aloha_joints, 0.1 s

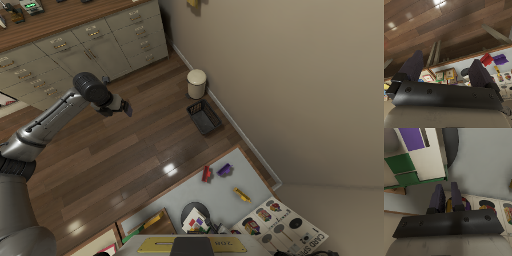R joints -22 40 -78 116 -21 -65 35, -28 -122 143, 11 14 -98, 78 -63 0, 16. L joints 52 55 -56 106 70 -97 43, 494 325 443, 0 0 -100, 0 -100 0, 94. Torso joints 672. Base. Camera 215 0 985, 35 0 -94, 0 -100 0
[0.904, 0.957, -0.974, 1.844, 1.225, -1.690, 0.753, 1.00, -0.387, 0.693, -1.354, 2.028, -0.363, -1.143, 0.617, 0.17, 0.672, 0.000, 0.000, 0.000]

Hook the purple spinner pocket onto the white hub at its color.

[0.905, 0.956, -0.973, 1.843, 1.225, -1.691, 0.753, 1.00, -0.360, 0.756, -1.380, 2.148, -0.322, -1.199, 0.508, 0.32, 0.672, 0.000, 0.000, 0.000]
